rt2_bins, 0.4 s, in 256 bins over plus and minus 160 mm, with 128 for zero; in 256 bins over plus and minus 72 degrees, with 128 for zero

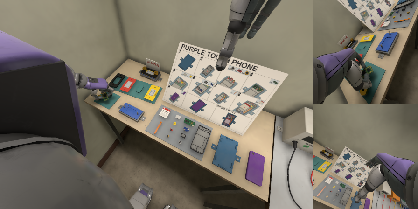R 354 32 458, 0 0 -100, 100 0 0, 96, tips 15 -12 123, 21 106 124, 4 106 125, -13 107 122. L 323 478 40, 1 0 -100, -85 53 -1, 11, tips 18 -28 107, 18 -64 109, 6 -44 65, -10 -41 58. Base. Head 30 56. Camera 92 36 600, 48 28 -83, 50 -87 0

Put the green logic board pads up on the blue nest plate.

0 128 128 128 128 128 128 0 128 128 128 128 128 128 128 128 128 128 128 128 130 73 137 127 130 154 255 128 128 128 128 128 128 128 128 128 128 128 128 128 128 128 128 128
